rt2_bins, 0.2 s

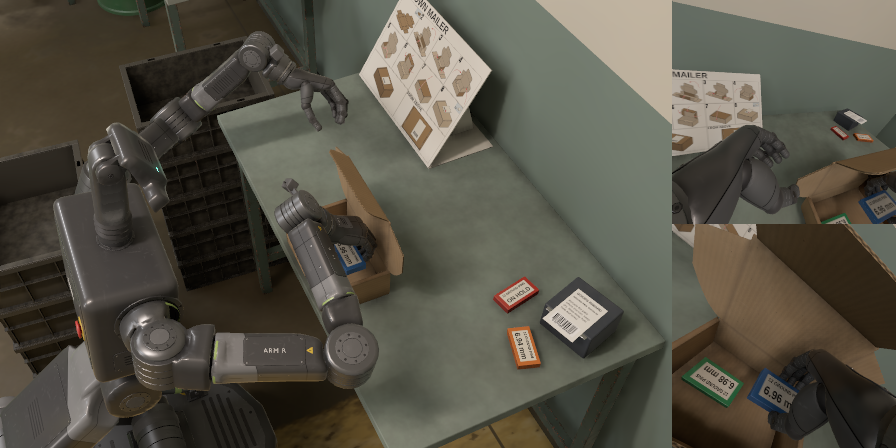R 494 -41 105, 2 0 -100, 100 -2 2, 42, tips 14 17 124, 21 74 126, 4 74 125, -13 74 121, -27 71 110. L 568 212 247, -1 -71 -71, -100 2 -1, 39, tips 15 -20 124, 21 -74 125, 4 -74 125, -13 -75 122, -27 -77 109. Base. Camera 72 -1005 1415, 25 60 -76, 91 -41 -3

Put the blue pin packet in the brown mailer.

0 128 129 96 128 128 128 183 128 128 128 128 128 128 128 128 128 128 128 128 128 128 128 128 128 128 128 128 128 150 128 128 128 128 128 128 128 128 128 128 128 128 128 128 128 128 128 128
